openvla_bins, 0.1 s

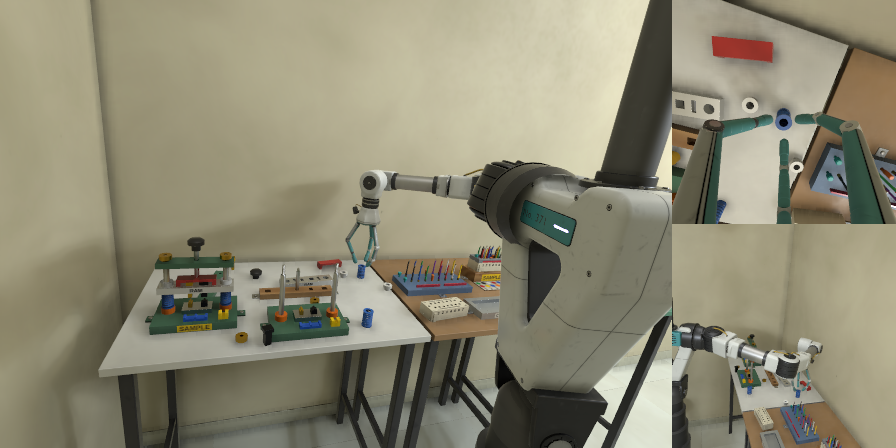R 99 134 1174, -9 95 28, 99 8 7, 39, tips 0 -26 200, 23 13 200, -22 13 200. Base. Camera 515, 10 -95 -28

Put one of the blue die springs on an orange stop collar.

127 133 130 128 128 128 57 128 128 128 128 128 128 128 128 128 128 128 128
